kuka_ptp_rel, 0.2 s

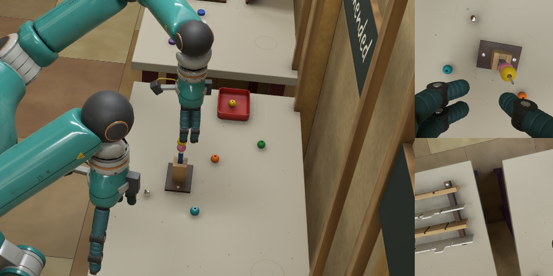R joints 166 73 -98 77 122 -115 -50, 497 -262 307, 0 0 -100, 0 100 0, 126, tips 0 -75 146, 12 74 147, -12 74 147. L joints 158 64 -104 88 -56 92 158, 530 149 181, 1 0 -100, -27 96 0, 27, tips 0 23 145, 12 -22 146, -12 -22 147. Torso joints 311. Base. Camera 741 -940 1150, -11 74 -66, 97 22 8

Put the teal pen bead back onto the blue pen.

R: PTP_REL {A1 0.07, A2 -0.03, A3 0.02, A4 0.08, A5 0.04, A6 -0.02, A7 0.14}
L: PTP_REL {A1 -3.26, A2 -5.13, A3 0.23, A4 -3.33, A5 -0.91, A6 -2.91, A7 -0.21}
L: GRIP(27.6)
